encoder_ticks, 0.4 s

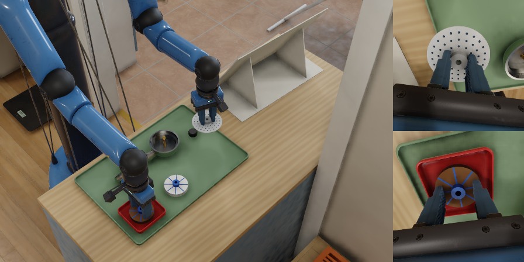R joints -3 28 54 0 -82 -87, 593 -190 39, 0 0 -100, -100 0 0, 46. L joints -6 11 88 0 -100 164, 504 171 90, 0 0 -100, -38 -92 0, 26. Torso joints 831. Base. Camera 1335 -650 1379, -48 44 -76, 69 73 -1
2016,2368,2661,2048,1115,1056,46,1980,2177,3053,2050,915,3909,26,831,0,0,2048

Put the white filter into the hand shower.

2001,2357,2731,2047,1056,1071,46,1980,2177,3053,2050,915,3909,0,831,0,0,2048
